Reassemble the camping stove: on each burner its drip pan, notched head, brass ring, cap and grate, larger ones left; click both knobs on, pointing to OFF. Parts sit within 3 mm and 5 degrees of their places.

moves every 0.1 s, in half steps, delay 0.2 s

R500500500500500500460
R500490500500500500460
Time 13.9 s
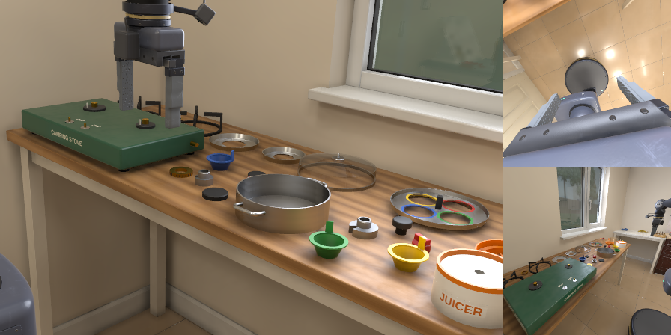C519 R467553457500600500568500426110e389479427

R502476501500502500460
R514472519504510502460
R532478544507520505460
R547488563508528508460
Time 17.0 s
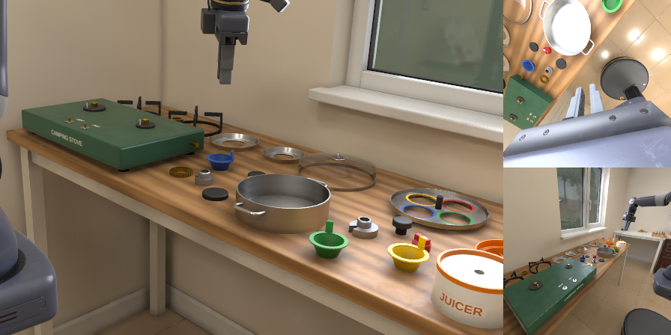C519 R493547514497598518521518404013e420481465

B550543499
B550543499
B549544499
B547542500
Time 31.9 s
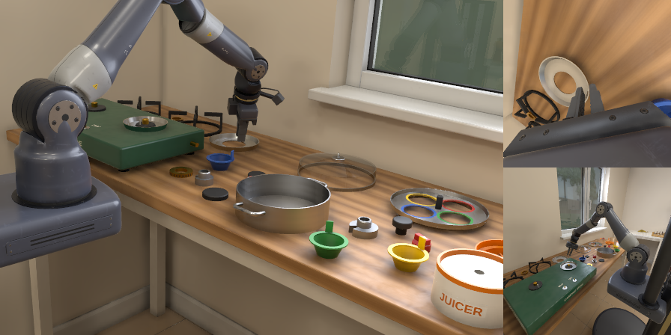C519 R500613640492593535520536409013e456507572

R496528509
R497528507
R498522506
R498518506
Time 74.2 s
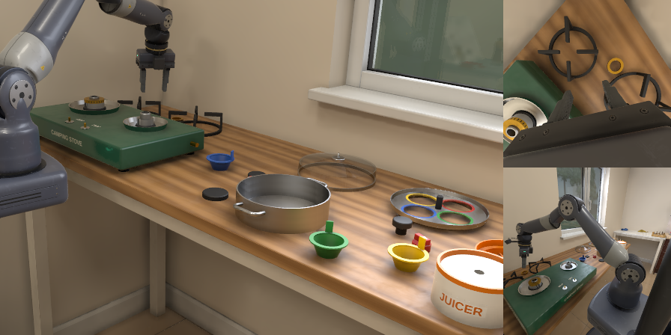C519 R432597708490598519590500543058e400509624

R552558541509486504500
R533556525506492502500
R513542510
R502524501503500499500
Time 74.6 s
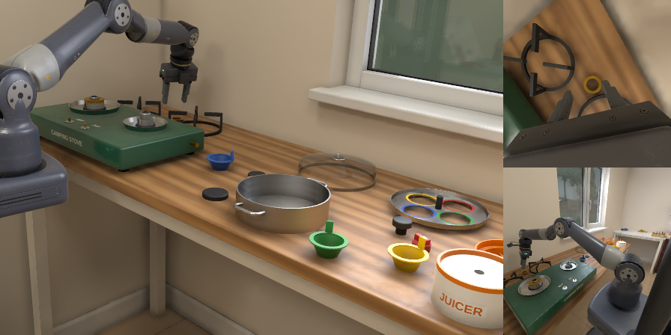C519 R446611719484596524584501554058e413535634

hold
R501498498
hold
hold
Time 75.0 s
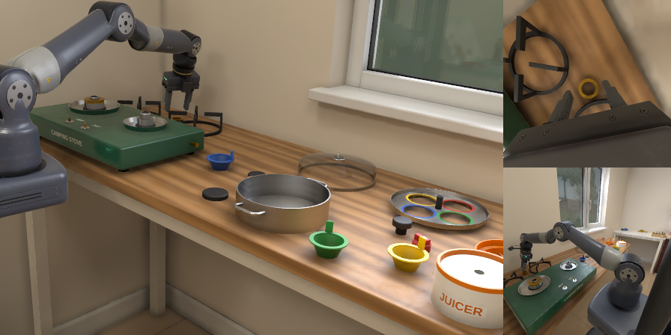C519 R446614720484596525584500555058e413536635

R499506497
R499516497
R499528497
R500532496
R500526496
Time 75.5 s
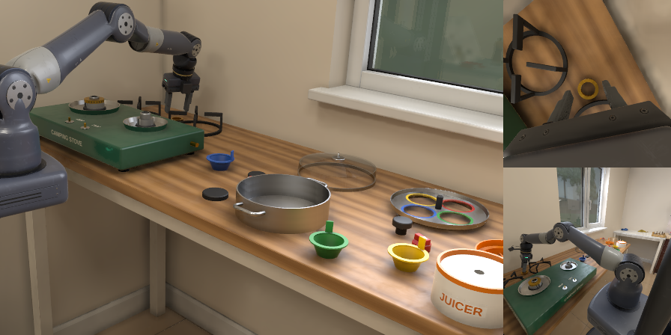C519 R446617720484596525584500554058e414538635

R499516497
R501506498
hold
hold
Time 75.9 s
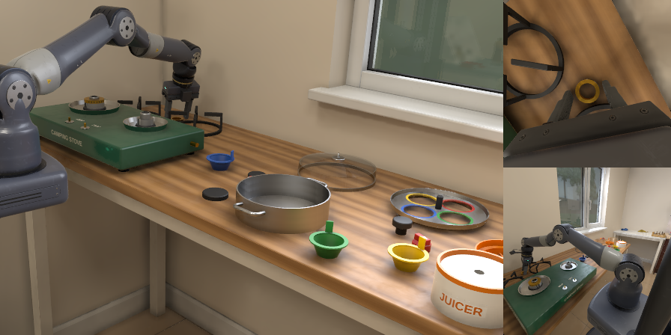C519 R446622720484596524584500554058e414540636

R499498497500500500474
hold
hold
hold
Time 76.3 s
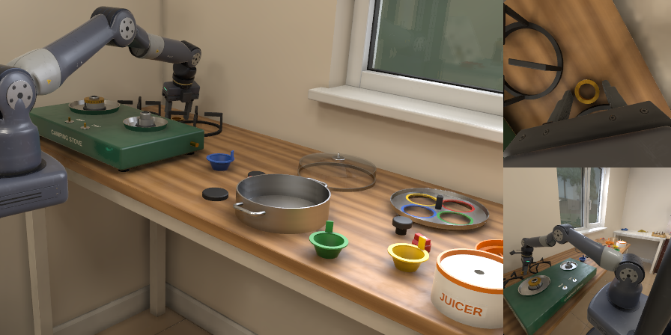C519 R446622720484596524584500554056e414540636

hold
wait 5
R498496499
hold
hold
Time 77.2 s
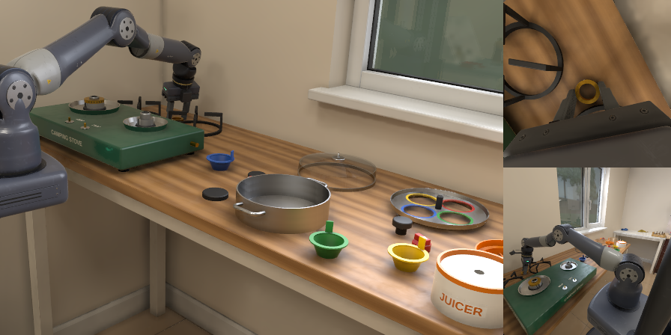C519 R446622720484596524584500554044e414540636

hold
R500480496
R500458496
R500428494
R499404491
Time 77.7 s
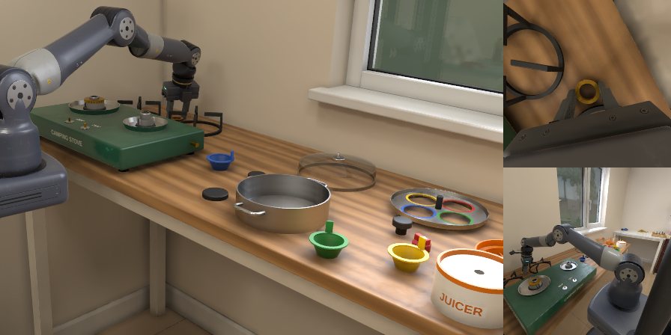C519 R446619720484596524584500554044e413538635

R498392484500502500500
R496394472500506500500
R493400454500508500500
R492414436500510500500
